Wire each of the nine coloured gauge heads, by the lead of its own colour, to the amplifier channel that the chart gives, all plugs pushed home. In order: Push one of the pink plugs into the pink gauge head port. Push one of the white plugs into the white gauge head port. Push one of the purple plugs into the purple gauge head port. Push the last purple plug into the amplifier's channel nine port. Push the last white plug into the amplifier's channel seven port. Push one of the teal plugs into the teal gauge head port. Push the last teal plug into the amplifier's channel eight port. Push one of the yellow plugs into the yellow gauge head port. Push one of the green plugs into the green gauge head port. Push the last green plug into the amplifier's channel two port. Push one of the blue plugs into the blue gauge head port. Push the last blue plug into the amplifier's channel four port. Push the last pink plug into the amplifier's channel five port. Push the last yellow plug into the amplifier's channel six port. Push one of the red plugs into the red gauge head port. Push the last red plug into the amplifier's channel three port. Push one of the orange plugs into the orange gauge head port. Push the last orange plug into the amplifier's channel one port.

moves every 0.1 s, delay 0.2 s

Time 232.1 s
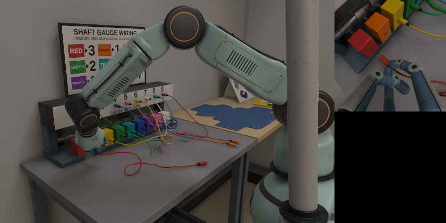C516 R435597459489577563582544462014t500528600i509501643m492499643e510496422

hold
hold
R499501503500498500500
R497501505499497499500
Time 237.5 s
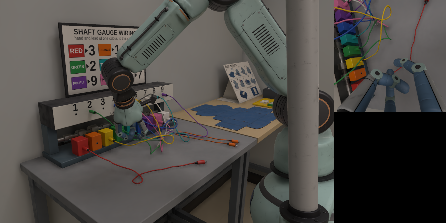C516 R476578452511586549495550414026t500528603i515509646m485508646e535470423

R545510507501534502500
R545513509500533500500
R546516510500533500500
R546520511500533500500
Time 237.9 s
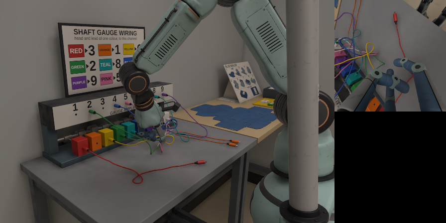C516 R496582454528587541451550429026t500528603i515509646m485508646e540466426

R545524511500532499500
R538525510499527499500
R530526509499521500500
R521524507500513500500
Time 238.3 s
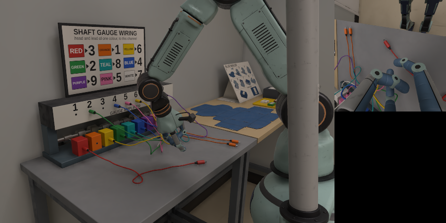C516 R514590458542587526426550456026t500528603i515509646m485508646e540467432

R513520504500506500500
R505511501500502500500
hold
R500500500
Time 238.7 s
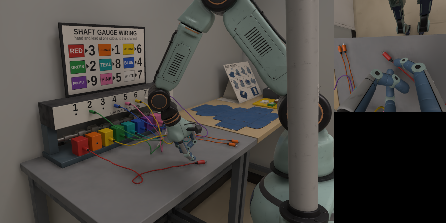C516 R524601461547587515418550473026t500528603i515509646m485508646e537471438

hold
R501501501500501500500
R503504504500504500500
R506507506500508500500
R507509505500506500500
